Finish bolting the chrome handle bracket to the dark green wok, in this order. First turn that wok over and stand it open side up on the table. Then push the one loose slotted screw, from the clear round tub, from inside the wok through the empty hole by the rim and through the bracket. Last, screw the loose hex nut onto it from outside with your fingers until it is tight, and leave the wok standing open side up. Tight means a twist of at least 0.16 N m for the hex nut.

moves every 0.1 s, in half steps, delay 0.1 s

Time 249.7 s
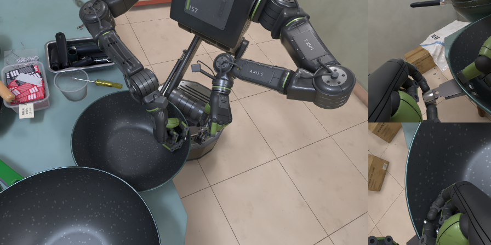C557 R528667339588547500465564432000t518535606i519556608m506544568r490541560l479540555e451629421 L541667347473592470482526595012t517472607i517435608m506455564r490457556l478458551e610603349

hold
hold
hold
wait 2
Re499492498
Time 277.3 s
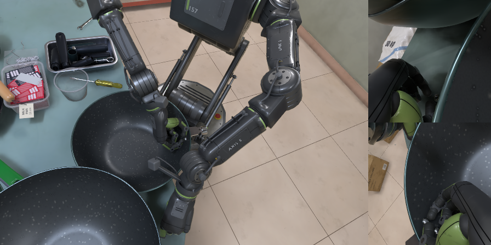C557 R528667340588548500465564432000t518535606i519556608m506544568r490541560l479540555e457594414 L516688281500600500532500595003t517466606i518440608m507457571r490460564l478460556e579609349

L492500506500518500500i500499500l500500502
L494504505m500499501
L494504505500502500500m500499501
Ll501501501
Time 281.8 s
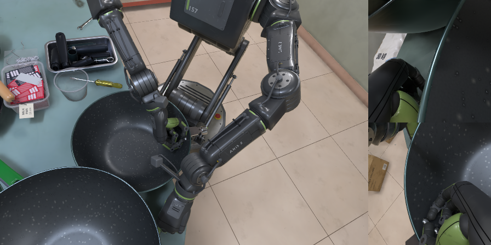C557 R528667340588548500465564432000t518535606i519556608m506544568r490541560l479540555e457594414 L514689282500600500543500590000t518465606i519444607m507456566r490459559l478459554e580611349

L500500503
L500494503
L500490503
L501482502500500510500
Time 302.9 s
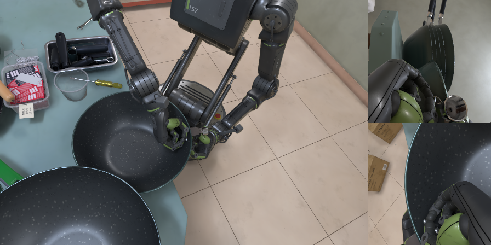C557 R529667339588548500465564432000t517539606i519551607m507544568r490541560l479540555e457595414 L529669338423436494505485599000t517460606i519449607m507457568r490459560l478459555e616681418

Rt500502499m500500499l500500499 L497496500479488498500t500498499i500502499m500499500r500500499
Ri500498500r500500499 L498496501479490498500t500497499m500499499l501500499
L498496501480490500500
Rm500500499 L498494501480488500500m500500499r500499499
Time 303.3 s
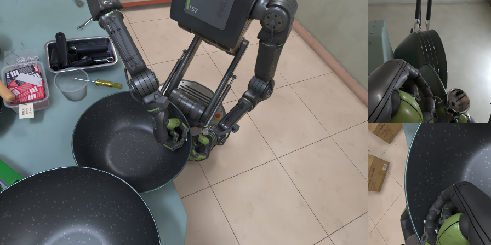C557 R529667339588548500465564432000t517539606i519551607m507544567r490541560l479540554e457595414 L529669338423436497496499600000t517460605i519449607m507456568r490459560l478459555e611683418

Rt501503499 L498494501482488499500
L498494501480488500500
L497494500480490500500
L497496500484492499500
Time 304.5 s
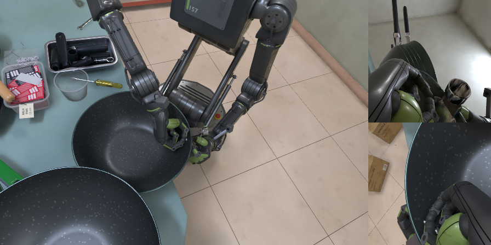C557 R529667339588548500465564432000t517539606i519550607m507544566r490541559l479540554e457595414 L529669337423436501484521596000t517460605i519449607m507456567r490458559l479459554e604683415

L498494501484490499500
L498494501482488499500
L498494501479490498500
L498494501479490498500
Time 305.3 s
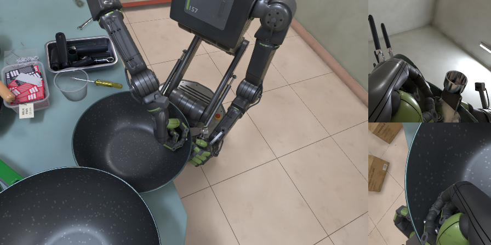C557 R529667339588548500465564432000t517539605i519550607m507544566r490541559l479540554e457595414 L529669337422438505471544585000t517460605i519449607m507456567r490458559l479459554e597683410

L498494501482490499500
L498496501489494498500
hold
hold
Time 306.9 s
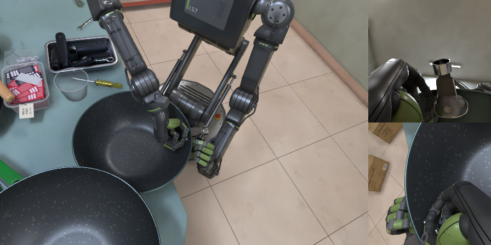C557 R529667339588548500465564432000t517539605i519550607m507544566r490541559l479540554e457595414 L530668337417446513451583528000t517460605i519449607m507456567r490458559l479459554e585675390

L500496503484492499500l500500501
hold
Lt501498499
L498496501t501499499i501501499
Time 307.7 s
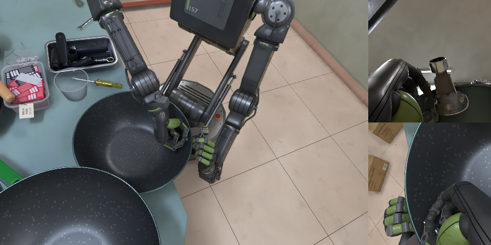C557 R529667339588548500465564432000t518539605i519550607m507544566r490541559l479540554e457595414 L530668337415448514450585514000t518460605i520448607m507456568r490458560l478459555e583672385

L498498504513506500500
R500498503 L497500502524512499500
L497500502532514499500
L497500502533514500500
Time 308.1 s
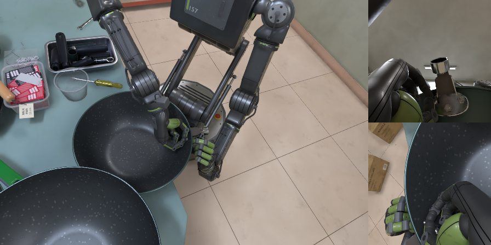C557 R529667339588548500465564432000t518539606i519550607m507544566r490541559l479540554e457595414 L530668337416447512451584525000t517460605i520448607m507456568r490458560l478459555e585675389

L497498502532512499500
L497498502532512499500
L498500504532514499500
L496500505532514499500i500503499
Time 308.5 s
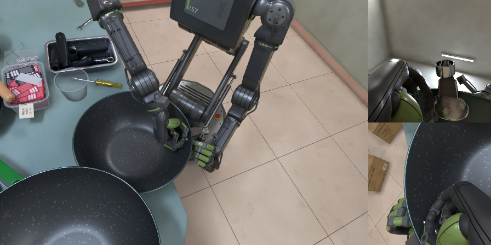C557 R529667339588548500465564432000t518539606i519550607m507544566r490541559l479540554e457595414 L530668337416446508456575549000t517460605i520448607m507456568r490458560l478459555e590680399

L496500505532514499500m500500499r500500499l501500499
L496500505533514500500
L495498504533512500500
L495498504529512498500
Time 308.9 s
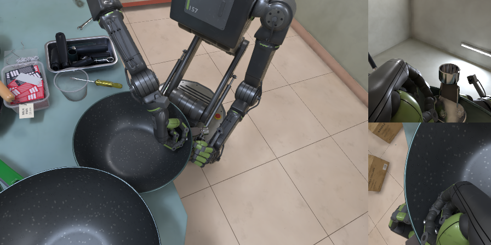C557 R529667339588548500465564431000t518539606i519550607m507544566r490541559l479540554e457595414 L530669337417445504463560571000t517460606i519449607m507456567r490458560l479459554e596683407

L498498504519508498500
hold
L497498502
hold
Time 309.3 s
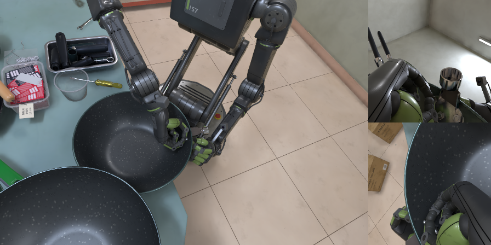C557 R529667339588548500465564431000t518539606i519550607m507544566r490541559l479540554e457595414 L529669337417445500468549581000t517460606i519449607m507456567r490458559l479459554e600683412

hold
L497498502509506498500
R504500502 L496498505519510498500
L496496505523512498500
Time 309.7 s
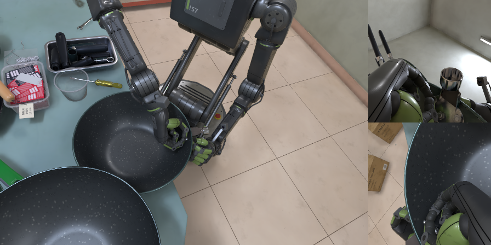C557 R529667339588548500465564432000t518539606i519550607m507544566r490541559l479540554e457595414 L529669337416445500470546583000t517460606i519449607m507456567r490458559l479459554e600683413

L496496505523514498500
L496496505523514498500
L496496505523512498500
L496496505523512498500
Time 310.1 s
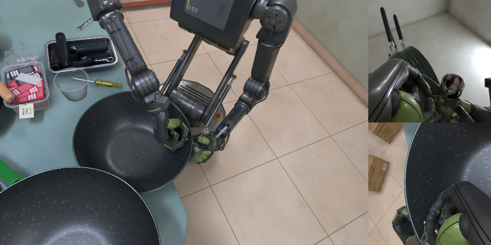C557 R529667339588548500465564432000t517539605i519550607m507544566r490541559l479540554e457595414 L529669338415447499479531593000t517460606i519449607m507456567r490458559l479459554e607683416

L496496505523514498500
L496496505523514498500
L498496504523514498500
L498496504523512498500
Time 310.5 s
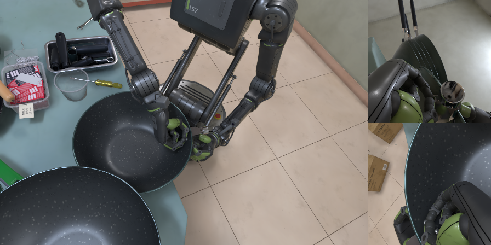C557 R529667339588548500465564432000t517539605i519550607m507544566r490541559l479540554e457595414 L529669338414449497489513599000t517460606i519449607m507456567r490458559l479459554e614682418

L497496502522512499500
L497496502514508499500
hold
hold
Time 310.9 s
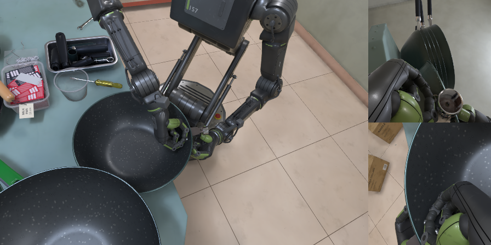C557 R529667339588548500465564432000t517539605i519550607m507544566r490541559l479540554e457595414 L529670338414450497498497600000t517460606i519449607m507456567r490458559l479459554e619680418

L498494501
L498492501497500500500
L498492501
hold
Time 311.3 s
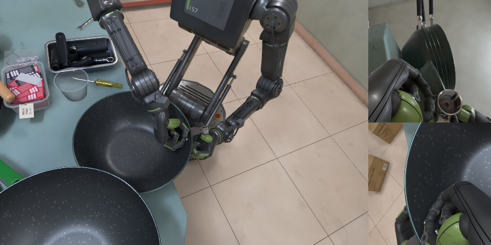C557 R529667339588548500465564432000t517539605i519550607m507544566r490541559l479540554e457595414 L529669338413450497498497600000t517460606i519449607m507456567r490458559l479459554e619680418

hold
hold
L496492501
L496490501
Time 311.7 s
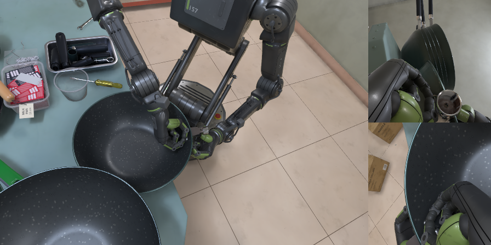C557 R529667339588548500465564432000t517539605i519550607m507544566r490541559l479540554e457595414 L530669338413450497498497600000t517460606i519449607m507456567r490458559l479459554e620680418

hold
hold
R502500503
hold
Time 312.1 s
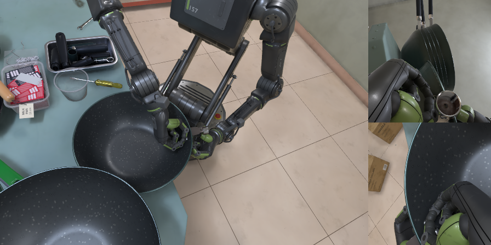C557 R529667339588548500465564431000t517539605i519550607m507544566r490541559l479540554e457595414 L529669338413450497498497600000t517460606i519449607m507456567r490458559l479459554e620680417

L500498503500500500500
hold
L498496501
hold
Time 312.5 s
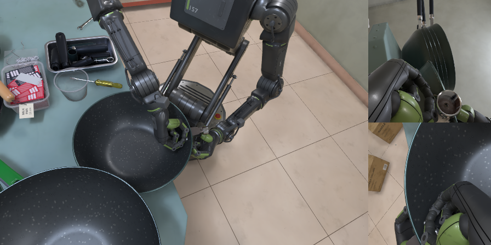C557 R529667339588547500465564431000t517539605i519550607m507544566r490541559l479540554e457595414 L530669338413450497498496600000t517460606i519449607m507456567r490458559l479459554e620680418

L500498503500500500500
hold
hold
hold
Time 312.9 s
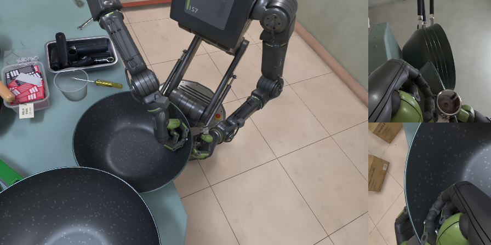C557 R529667339588547500465564431000t517539606i519550607m507544566r490541559l479540554e457595414 L530669339414450496498496600000t517460606i519449607m507456567r490458559l479459554e620680418

hold
L497494500i500501499
L494490499497500500500t501501500i500497500m500501503r500500502l500500502
L493490500t500504500i499494501m500500505l500500503
L494492502497500500500t500505501i499493501r500503504l500501503
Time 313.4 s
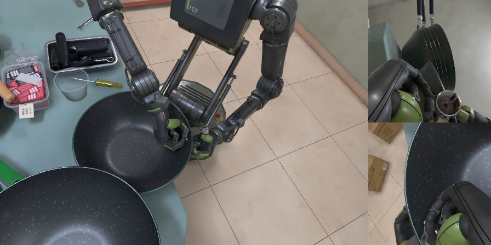C557 R529667339588548500465564431000t517539606i519550607m507544566r490541559l479540554e457595414 L529669338413450497498497600000t517460605i519448607m507456567r490458560l479459554e620680417

Li499494502m499499503r500502504l500500503
Lt500504502i499495502m499500502l500500502
Lm500500502l500500502
Lt501503503i499500500r500499501
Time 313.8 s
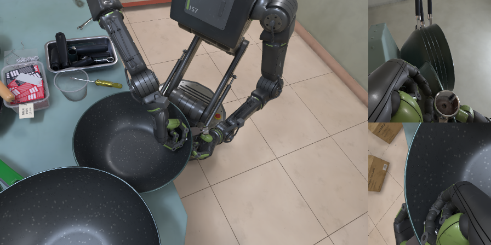C557 R529667339588548500465564431000t517539605i519550607m507544566r490541559l479540554e457595414 L529669338413450497498498600000t517463605i518441608m506456572r490460565l478460558e620680417

Li500501499m500500501l500501501
hold
Lt500503504i500501500
hold
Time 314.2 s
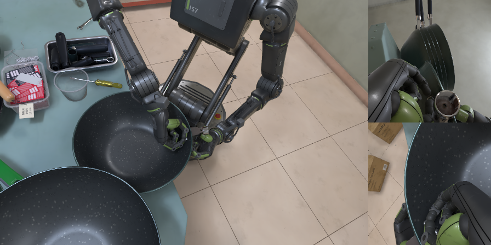C557 R529667339588548500465564431000t517539605i519550607m507544566r490541559l479540554e457595414 L529669338413450497498498600000t517463605i518441608m506456574r490460566l478461560e620680417

hold
L497494502
L498496504
L496496505t501503503
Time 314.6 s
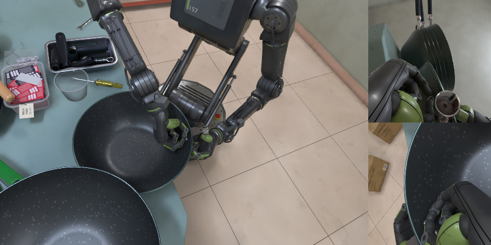C557 R529667339588548500465564431000t517539605i519550607m507544566r490541559l479540554e457595414 L529669338413450497498498600000t517464606i518441608m506456574r490460566l478461560e620680417

Rr500501499 L495496506
L495496506
Lt500503502
Lt500501501
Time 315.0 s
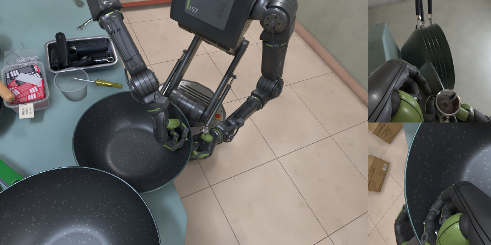C557 R529667339588548500465564431000t518539605i519551607m507544566r490542559l479540554e457595414 L529669339413450497498498600001t518465608i518441608m506456574r490460566l478461560e620680418

Lt499499498
Lt499498498
Lt500498498i500501499
Lt500499499
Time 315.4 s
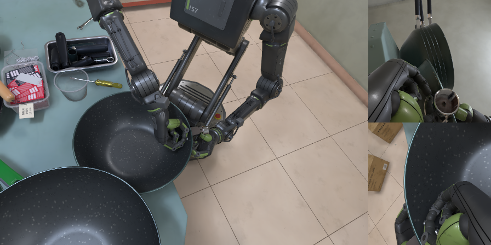C557 R529667339588548500465564432000t518539606i519551607m507544566r490542559l479540554e457595414 L529669339413450497498498600002t517465607i518441608m506456574r490460566l478461560e619680418

Lt501498498i501503498l501500499
Lt501497498i501504498m500500497r500500497l501500497
Rt500502499m500500501r500500501
Rr500499501l500500501 Lt500498499m500500497r500500497l501500497
Lm500500497r500500497l500500498
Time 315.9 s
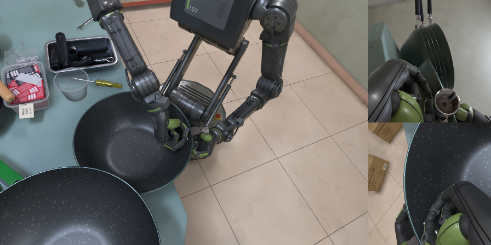C557 R529667339588548500465564432000t518539606i519551607m507544566r490542559l479540554e457595414 L529669339413450497498498600000t518464606i519442607m506456571r490460563l479461557e619680418

Rm500500501 Lm500500497l500500498
Rr500500501 Lm500500497r500500497l500500498
Lm500500497l500499498
hold
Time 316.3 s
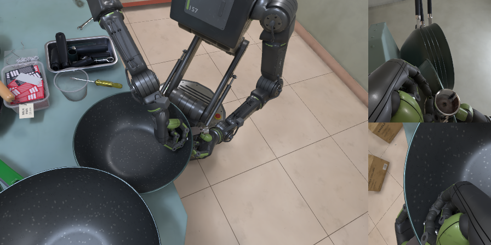C557 R529667339588548500465564432000t517539606i519551607m507544568r490541560l478540555e457595414 L529669339413450497498498600000t518464606i519442607m506456568r491460560l479461555e619680418

Lm500499498r499499499l500499499
hold
hold
L500498503486492501500m500500499r500499499l500499499
L500498503472484499500
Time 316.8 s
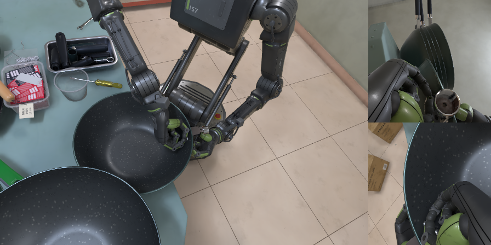C557 R529667339588548500465564432000t517539606i519551607m507544568r490541561l478540555e457595414 L529669339413450497498498600000t518464606i519442607m506455565r490459558l478459553e619680418

L498496501469482499500r500499499
L498496501469482499500i500503499
L498496501469482499500
L500496500469482499500
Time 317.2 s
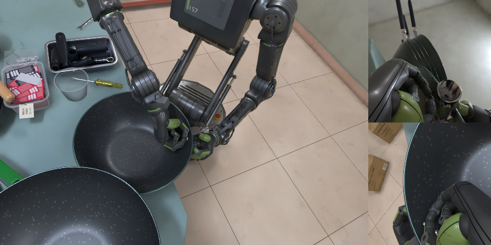C557 R529667339588548500465564432000t517539605i519551607m507544568r490541561l478540555e457595414 L529669339413450497485520597000t518464606i519443607m506455564r490458557l478458552e612682418

L498496501469482499500
L500496503469482499500
L500496503469482499500
L498496501469482499500
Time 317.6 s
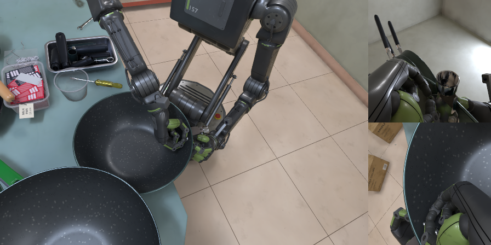C557 R529667339588548500465564432000t517539605i519551608m507544568r490541561l478540555e457595414 L529669339413450497473542586000t518464606i518443607m506455564r490458557l478458552e605683416

L498496501482490499500
hold
hold
hold
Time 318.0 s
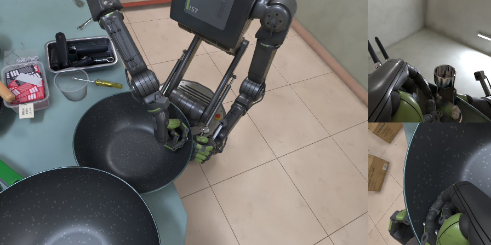C557 R529667339588548500465564432000t517539605i519551608m507544568r490541561l478540555e457595414 L529669339413451497466554577000t518464606i518443607m506455564r490458557l478458552e601684414

hold
hold
L500496500
hold
L498496501
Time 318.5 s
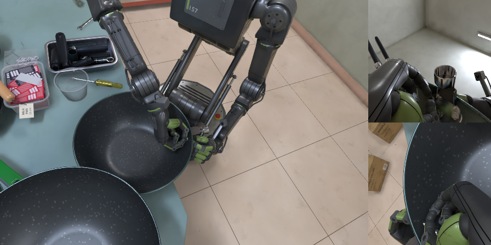C557 R529667339588548500465564432000t517539605i519551608m507544568r490541561l478540555e457595414 L529668338413451497467554577000t518464606i519443607m506455564r490458557l478458552e602684414

hold
hold
hold
L500496503i500504498
